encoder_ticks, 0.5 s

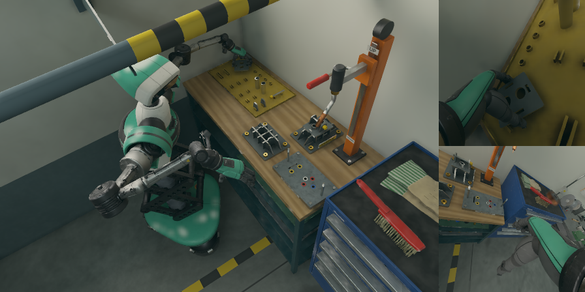R joints 53 113 -21 128 100 -64 30, 420 -355 278, 0 0 -100, 100 0 0, 96, tips 15 -12 123, 21 106 124, 4 106 125, -13 107 122, -28 104 102. L joints 71 80 -75 40 130 -54 -60, 455 719 24, -1 1 -100, -100 8 1, 96, tips 15 10 123, 24 -104 125, 7 -106 125, -10 -40 66, -21 -39 60. Torso joints 189. Base. Camera 503 -985 1217, -12 64 -76, 99 1 -15
2652,3337,1810,3501,3190,1317,2390,96,15,-12,123,21,106,124,4,106,125,-13,107,122,-28,104,102,2859,2961,1192,2499,3529,1429,1360,96,15,10,123,24,-104,125,7,-106,125,-10,-40,66,-21,-39,60,189,0,0,2048

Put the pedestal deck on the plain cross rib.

2652,3337,1811,3501,3190,1317,2390,96,15,-12,123,21,106,124,4,106,125,-13,107,122,-28,104,102,2860,2961,1192,2499,3528,1429,1360,77,15,-16,126,23,-90,127,6,-93,126,-10,-41,64,-20,-40,58,189,0,0,2048
